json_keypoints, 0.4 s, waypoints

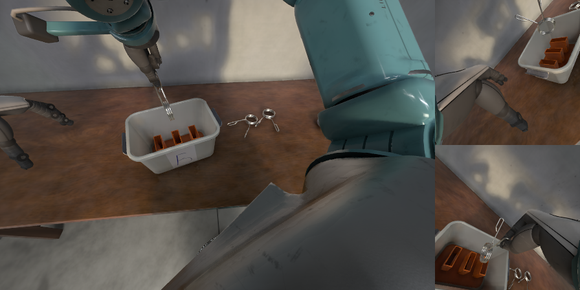R 508 -145 306, 11 -5 -99, 84 -52 12, 0, tips 14 41 124, 17 50 125, 6 44 68. L 565 112 236, 0 0 -100, -71 70 0, 96, tips 15 12 123, 21 -106 124, 4 -106 125. Base. Head -40 54. Camera 172 -47 490, 44 -38 -81, -65 -76 0
{"right": {"points": [494.3, -138.8, 425.4, 499.4, -140.0, 305.1, 516.3, -150.5, 307.6], "thumb": [14.0, 41.0, 123.9], "index": [16.8, 49.9, 125.2], "middle": [6.4, 43.6, 68.5]}, "left": {"points": [564.8, 111.5, 356.1, 523.5, 152.2, 236.0, 606.3, 70.9, 236.1], "thumb": [15.1, 12.0, 123.1], "index": [21.2, -105.7, 124.2], "middle": [4.1, -106.2, 125.3]}, "base": [0.0, 0.0, 0.000], "head": [-0.706, 0.947]}

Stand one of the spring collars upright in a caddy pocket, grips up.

{"right": {"points": [488.6, -142.1, 294.7, 495.3, -138.3, 174.5, 511.2, -150.2, 176.7], "thumb": [15.3, 44.4, 122.9], "index": [17.6, 46.7, 124.0], "middle": [6.4, 43.6, 69.2]}, "left": {"points": [564.7, 111.6, 356.2, 523.4, 152.2, 236.1, 606.2, 70.9, 236.2]}, "base": [-0.1, -0.1, 0.000]}
